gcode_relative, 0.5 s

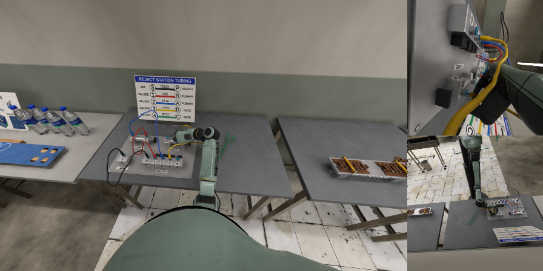R 719 -29 84, 84 15 -53, -16 99 1, 0, tips 21 43 129, 24 67 132, 8 54 76, -14 52 67. Base. Head -15 48. Camera 106 -20 737, 65 -17 -74, -26 -97 0

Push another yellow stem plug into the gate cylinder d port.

G91 G1 X-0.1 Y0.2 Z-15.8
